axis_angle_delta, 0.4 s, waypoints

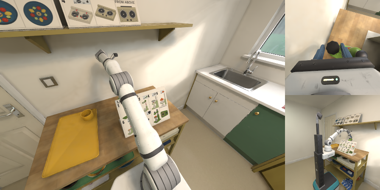R 818 -71 317, 24 -52 -82, -91 -40 -1, 53. Base. Camera 2 111 726, 69 -35 -63, -46 -89 0

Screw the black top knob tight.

position: -0.2 0.0 0.2; rotation: -0.01 -0.01 1.00 40.6
